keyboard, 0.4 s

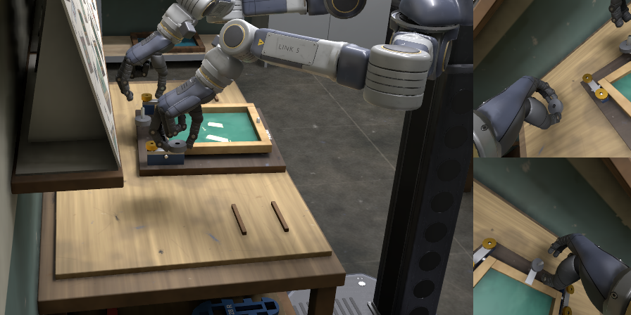R -173 593 1448, 1 100 0, -99 1 -15, 47, tips 15 16 125, 24 78 126, 6 77 125, -10 40 66, -21 39 59. L -83 597 1220, 0 100 0, 99 0 15, 28, tips 15 -24 125, 24 -67 126, 6 -67 125, -10 -42 56, -22 -42 51. Base. Camera 727, 2 46 89, 100 -5 0

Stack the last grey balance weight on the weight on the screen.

R> d43 r5 w85 e5 L> a10 r25 w27 x15
